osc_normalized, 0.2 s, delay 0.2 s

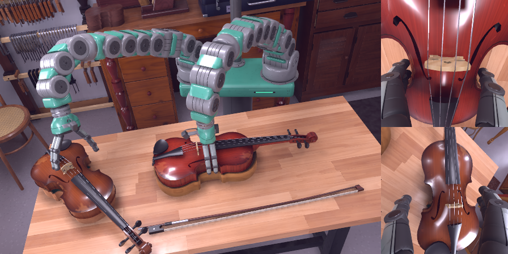R 817 -496 161, 40 16 -90, 79 -57 24, 126, tips 0 -75 145, 12 74 147, -12 73 147. L 704 -65 69, 0 0 -100, -96 -26 0, 126, tips 0 76 145, 12 -74 146, -12 -75 146. Camera 1527 83 969, -72 -17 -67, -14 98 -11

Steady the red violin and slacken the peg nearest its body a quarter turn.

[0.000, 0.000, 0.000, 0.000, 0.000, 0.000, -1.00, 0.000, 0.000, 0.000, 0.000, 0.000, 0.000, 0.000, 0.000, 0.000, 0.001, -0.001, 0.137, 0.000, 0.000, 0.000, -1.00, 0.000, 0.000, 0.000, 0.000, 0.000, 0.000, 0.000, 0.000, 0.000]
